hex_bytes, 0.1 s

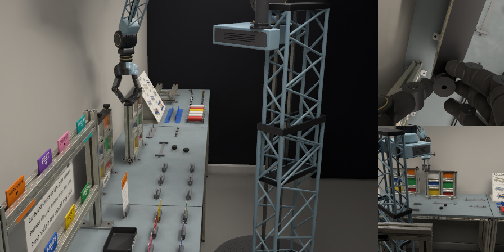R -289 514 2194, 0 100 -1, 98 0 18, 27, tips 0 -22 176, 30 15 177, 0 28 180, -30 16 176. Base. Camera 1621, 0 28 96, 100 -1 0

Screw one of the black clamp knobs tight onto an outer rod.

800800800800800800D048007F08018008147FC80080080080080E800800800803
